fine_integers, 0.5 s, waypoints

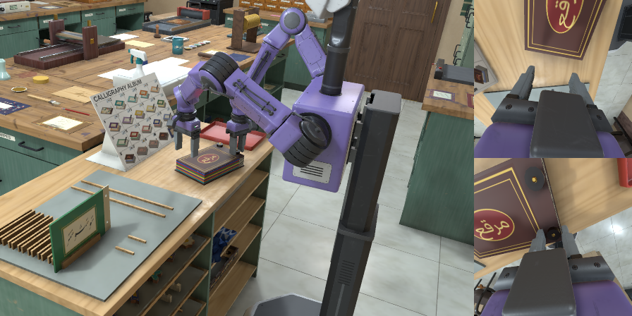R 396 -209 866, 0 1 -100, -43 -90 -1, 35. L 519 -2 923, -2 -5 -100, -94 34 0, 71. Base. Camera -96 1331 1614, 27 -86 -44, -94 -34 8
39565,-20937,86632,-30559,6894,-10,3462,51890,-178,92254,17765,-25431,434,7087,0,0,0

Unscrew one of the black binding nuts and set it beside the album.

39543,-20929,86587,-20293,23897,81,3462,51885,-178,92279,17786,-25417,455,7088,0,1,1
